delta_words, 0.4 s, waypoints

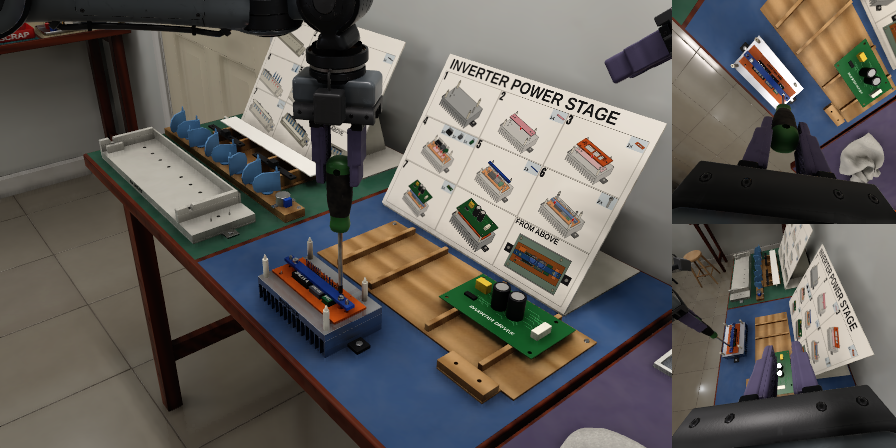R 327 220 718, -46 64 61, 80 0 60, 22. L 2 349 714, 1 100 -1, 96 -2 -27, 31. Base. Camera 601, 0 51 86, 100 1 0

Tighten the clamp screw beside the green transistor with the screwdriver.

R right 0 tipaway 0 L left 1 near 1 ccw 55 close 9 B500500500
